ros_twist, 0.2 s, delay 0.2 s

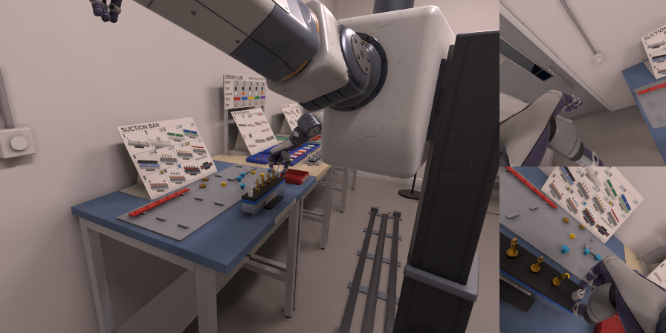R 461 -245 935, 3 0 -100, 98 19 3, 14, tips 15 26 124, 15 67 126, 6 44 71, -10 41 64, -22 40 57. L 353 353 1378, 0 0 -100, -88 -48 0, 96, tips 15 12 123, 21 -106 124, 4 -106 125, -13 -107 122, -28 -104 102. Base. Camera -115 624 1257, 62 -74 -28, -77 -64 1

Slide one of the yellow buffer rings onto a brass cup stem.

right_twist: {linear: {x: 0.000, y: 0.000, z: 0.080}, angular: {x: 0.00, y: 0.00, z: 0.00}}
right_gripper: {position: 0.014}
right_thumb: {thumb_x: 0.000, thumb_y: 0.000, thumb_z: 0.000}
right_index: {index_x: 0.000, index_y: 0.000, index_z: 0.000}
right_middle: {middle_x: 0.000, middle_y: 0.000, middle_z: 0.000}
right_ring: {ring_x: 0.000, ring_y: 0.000, ring_z: 0.000}
right_little: {little_x: 0.005, little_y: 0.000, little_z: -0.001}
left_twist: {linear: {x: 0.000, y: 0.000, z: 0.000}, angular: {x: 0.00, y: 0.00, z: 0.00}}
left_gripper: {position: 0.096}
left_thumb: {thumb_x: 0.000, thumb_y: 0.000, thumb_z: 0.000}
left_index: {index_x: 0.000, index_y: 0.000, index_z: 0.000}
left_middle: {middle_x: 0.000, middle_y: 0.000, middle_z: 0.000}
left_ring: {ring_x: 0.000, ring_y: 0.000, ring_z: 0.000}
left_little: {little_x: 0.000, little_y: 0.000, little_z: 0.000}
cmd_vel: {linear: {x: 0.000, y: 0.000}, angular: {z: 0.00}}
